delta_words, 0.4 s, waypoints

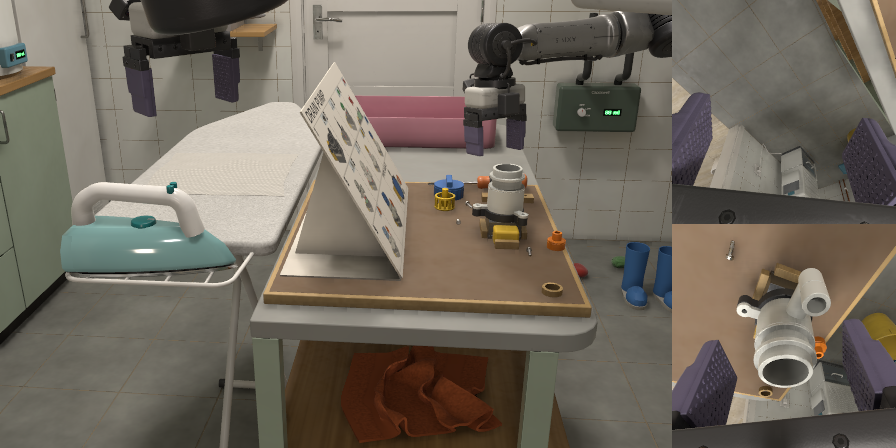R 277 356 1238, 5 99 -11, 90 0 43, 76. L -172 172 815, 0 100 0, 77 0 64, 94. Base. Camera 523, -1 38 93, 100 1 0

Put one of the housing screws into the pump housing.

R left 17 down 37 away 68 tipnear 18 cw 8 tipright 7 close 44 L right 0 B500500500
